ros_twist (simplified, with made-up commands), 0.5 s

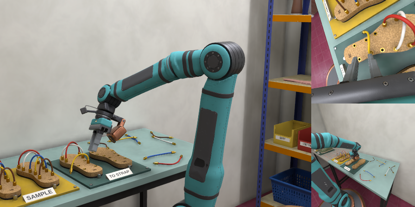R 433 205 96, -17 48 -86, 96 -12 -25, 24. Camera -980 1003 627, 77 -61 -21, -62 -79 1

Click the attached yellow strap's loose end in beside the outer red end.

twist: {linear: {x: 0.005, y: 0.025, z: 0.036}, angular: {x: -0.24, y: -0.17, z: 1.43}}
gripper: {position: 0.024}
